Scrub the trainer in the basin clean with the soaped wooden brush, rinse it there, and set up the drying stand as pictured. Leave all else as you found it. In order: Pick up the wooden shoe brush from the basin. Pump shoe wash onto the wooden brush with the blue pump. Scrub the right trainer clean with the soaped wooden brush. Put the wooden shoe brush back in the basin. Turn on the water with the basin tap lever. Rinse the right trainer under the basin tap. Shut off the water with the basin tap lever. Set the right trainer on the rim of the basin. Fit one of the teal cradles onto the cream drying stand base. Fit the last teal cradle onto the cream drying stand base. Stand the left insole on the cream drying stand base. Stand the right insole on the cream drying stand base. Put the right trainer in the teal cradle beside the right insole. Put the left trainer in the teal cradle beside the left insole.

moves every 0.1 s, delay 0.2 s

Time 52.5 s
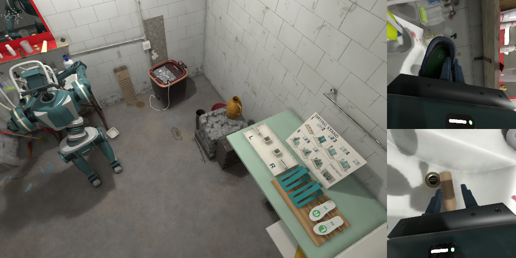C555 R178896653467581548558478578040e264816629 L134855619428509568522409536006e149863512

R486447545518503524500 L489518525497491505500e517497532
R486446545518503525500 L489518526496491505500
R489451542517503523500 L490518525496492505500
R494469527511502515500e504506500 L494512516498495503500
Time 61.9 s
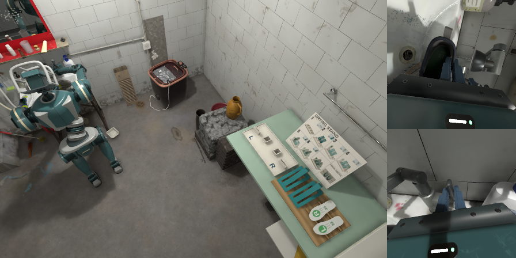C555 R160868692440532573575489566014e260824627 L157885646431531566486405529006e178869536

L515498473499501500500
R498500503 L513496474497502500500
R502499496 L511492477494504501500e491506485
R502499495 L508489481489506502500e487500491
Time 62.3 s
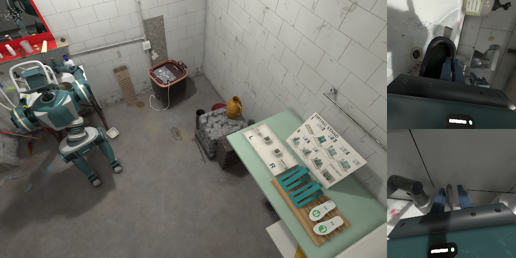C555 R158867697440531574574487566034e254825624 L162884635433532566486406531006e177875528

R502500496 L502486487482508503500e484493499
R503499494 L498482491477511503500
R511494484 L495481495475513504500
R521489472500500500528 L494482496473514504500
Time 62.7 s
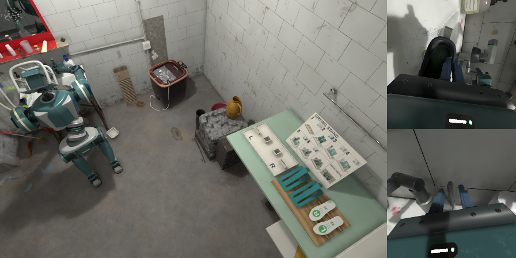C555 R159866695440531574574487566034e257824625 L164879629439546565494416554006e171873526

R527483465498499497500e540475518 L493484497471514504500
R528480461493497494500e537464514 L493487496470515504500e485471521
R525480460487493489500e533455508 L492492495470515504500e491480511
R522480460483489484500e529455504 L492496495471514504500e492471519
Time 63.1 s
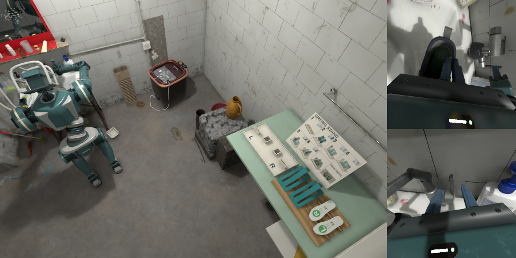C555 R169860681440536571572487568054e273815632 L162873627448568553513446583006e164863534

R520484459480484482500e528461500 L492500495470514504500
R519487457479479485500e530475500 L490499494470515505500
R518492456481474489500e532491501 L493500494476512503500
R517498457483470495500e533505502 L497499497488506501500
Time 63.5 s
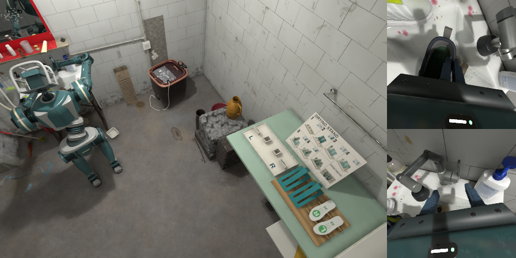C555 R178853664439565545553492584062e285800633 L158872625452583530535486593006e162851541

R516504458486468501500
R516510459490468507500
R515515460494469512500 L500499500499499500500
R515520463498471517500
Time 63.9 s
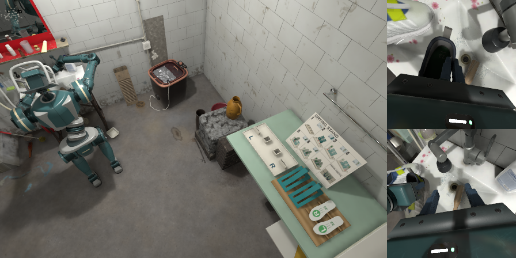C555 R186854647429571502512509599062e299806634 L157872624453585524540496591006e162849543

R514522466502473521500
R515524468505476524500 L500500500
R512519476505483520500
R506510488503492511500
